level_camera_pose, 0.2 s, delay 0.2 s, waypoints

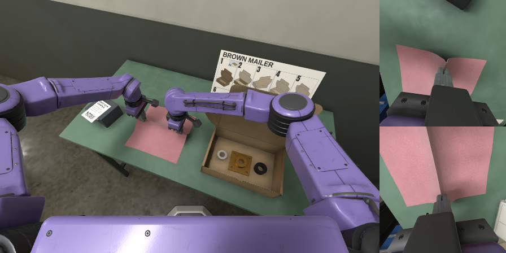R -47 637 369, 0 100 1, 35 -1 94, 2. L -223 636 436, 0 100 1, 35 -1 94, 2. Base. Head 0 58. Camera 1514, 0 85 52, 100 0 0
R488659342500600501535499594002 L444659359500600501535499594002 B500500500 E500500

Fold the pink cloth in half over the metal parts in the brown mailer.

R488637342500600500535500593001 L444637359500600500536500593002 B500500501
